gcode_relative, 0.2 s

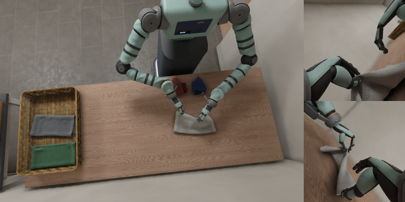R 506 -82 82, 42 19 -89, 81 37 46, 59, tips 13 3 105, 18 76 105, 3 75 105. L 584 32 105, 57 -45 -69, -55 42 -72, 2, tips 13 -31 104, 19 -46 106, 3 -46 105. Base. Camera 651 -268 1186, -20 1 -98, 9 100 -1

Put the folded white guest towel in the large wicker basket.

T1 G91 G1 X1.2 Y11.3 Z-0.4 A1.5 B-3.4 C-2.2 S64.2
T1 M100 (thumb) 0.0 -1.0 0.0
T1 M100 (index) 0.0 1.0 0.0
T1 M100 (middle) 0.0 1.0 0.0
T2 G91 G1 X1.0 Y0.2 Z2.9 A0.3 B0.0 C-0.8 S0.0
